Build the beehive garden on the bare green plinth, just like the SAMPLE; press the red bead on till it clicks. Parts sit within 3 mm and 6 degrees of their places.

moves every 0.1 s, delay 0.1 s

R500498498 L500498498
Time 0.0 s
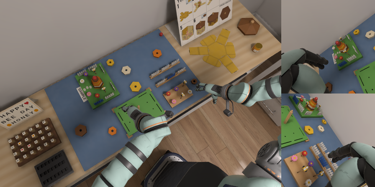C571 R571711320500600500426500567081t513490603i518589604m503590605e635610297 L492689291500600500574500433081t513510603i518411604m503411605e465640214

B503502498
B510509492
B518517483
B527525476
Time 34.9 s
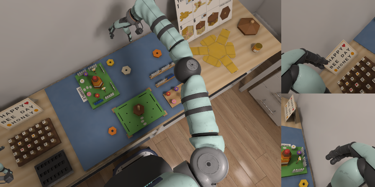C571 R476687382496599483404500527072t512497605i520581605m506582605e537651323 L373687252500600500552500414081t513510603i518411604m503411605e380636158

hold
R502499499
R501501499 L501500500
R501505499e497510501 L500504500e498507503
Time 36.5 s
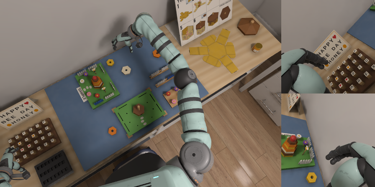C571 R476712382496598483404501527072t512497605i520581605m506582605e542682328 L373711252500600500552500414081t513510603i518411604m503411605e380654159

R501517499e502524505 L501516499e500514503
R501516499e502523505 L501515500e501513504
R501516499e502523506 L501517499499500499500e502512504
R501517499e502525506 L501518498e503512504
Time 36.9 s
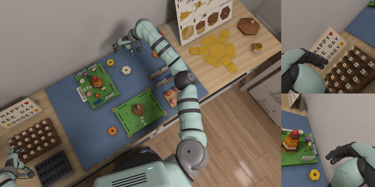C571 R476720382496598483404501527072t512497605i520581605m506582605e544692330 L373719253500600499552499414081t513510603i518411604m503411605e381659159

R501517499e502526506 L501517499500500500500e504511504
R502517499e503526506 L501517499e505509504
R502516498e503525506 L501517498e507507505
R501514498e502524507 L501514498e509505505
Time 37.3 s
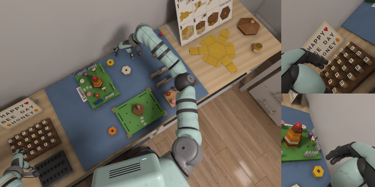C571 R476729382496598483404501527072t512497605i520581605m506582605e547704333 L373728252501600499552499415081t513510603i518411604m503411605e384663161

R501509498e502521507 L501510499501500501500e513503505
R501503498e501514505 L501505498e511499504
R502498499501500501500 L501499498e505497503
R502497498
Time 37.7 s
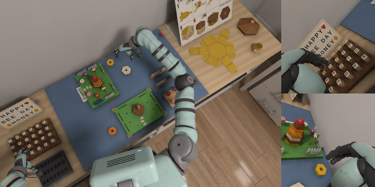C571 R476732382495598483404500527072t512497605i520581605m506582605e549713335 L373732253500600500552500415081t513510603i518411604m503411605e390663162

hold
hold
hold
R500507500499507500500t501501500i500499500
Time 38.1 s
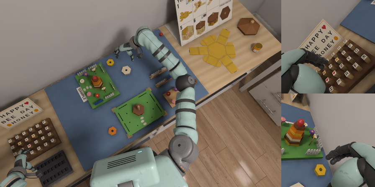C571 R476732382495599484404500527072t512497605i520581605m506582605e550712335 L373732252500600500552500415081t513510603i518411604m503411605e390662162

R501513499500515500500t501509501i500495501m500496500 L501499499
R502515498500517500500t500501500i500498500m500498500
R501515498500517500500t500508501i500495501m500496500
R501516499500517500500t501519499i499490500m500490499
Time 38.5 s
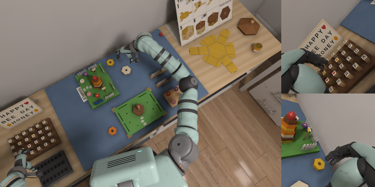C571 R476738382492598485411500547065t513501605i520578606m506579605e554715334 L373732252500600500552500415081t513510603i518411604m503411605e390662162

R501516499500517500500t500502500i500499500m500498500
R501516499500518500500t500493499i500504499m500503500
R501515499500518500500
R501515498500517500500
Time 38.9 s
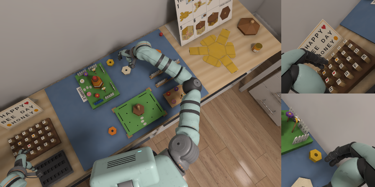C571 R476745382488599487428500569060t513504605i520577606m506577605e559717333 L373732252500600500552500415081t513510603i518411604m503411605e390662162

R501515498500517500500
R501516498500517500500
R501515499500517500500
R501515499500517500500
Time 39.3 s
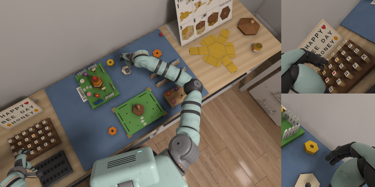C571 R476753382485598491448500586066t513500605i520579605m506579605e561719332 L373732252500600500552500415081t513510603i518411604m503411605e390662162

R501516498500517500500
R501518498500515500500
R500516499500513500500
R501509499500508500500
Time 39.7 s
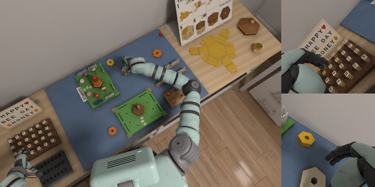C571 R476761381483598494471500596066t513500605i520579605m506579605e560723331 L373732252500600500552500415081t513510603i518411604m503411605e390662162

R501502499
hold
hold
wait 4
R500505500t500502500i500498500m500499500
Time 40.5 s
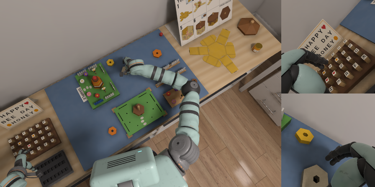C571 R476762381483598495475501597066t513500605i520579605m506579605e559724331 L373732252500600500552500415081t513510603i518411604m503411605e390662162

R500512500t500510501i500494501m500495500
R501514500t500503500i500497500m500498500
R501513499t500499500i500501500
R501507499i500502500
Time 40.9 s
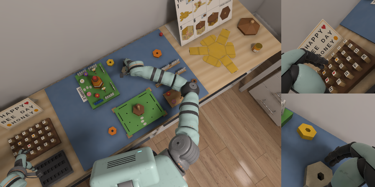C571 R476768382483598495475501597058t513505605i520575605m505576605e558726331 L373732252500600500552500415081t513510603i518411604m503411605e390662162

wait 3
Rt500501500i500498500m500497500
Rt500503500i500496500m500495500
hold
Rt500503500i500496500m500495501
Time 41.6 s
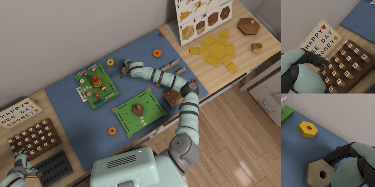C571 R476769382483598495475500597060t513503605i520575606m506576605e558727331 L373732252500600500552500415081t513510603i518411604m503411605e390662162

Rt500503500i500496500m500495501
Ri500496500m500495500
Rt500503500i500496500m499495500
Rt500503500i500496500m499495500
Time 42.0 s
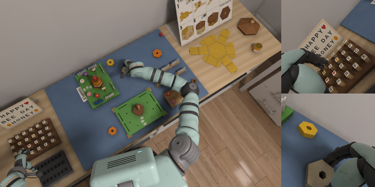C571 R476769382483598495475500597052t513506605i520570606m506571605e558727331 L373732252500600500552500415081t513510603i518411604m503411605e390662162

Rt500499500i500501500m500495500
Rt500498500i500501500m500495500
Rt500499500i500499500m500499500
Rt500506500i500496500m500498500
Rt500512499i500494499m499495499
Rt501515499i500493499m499493498
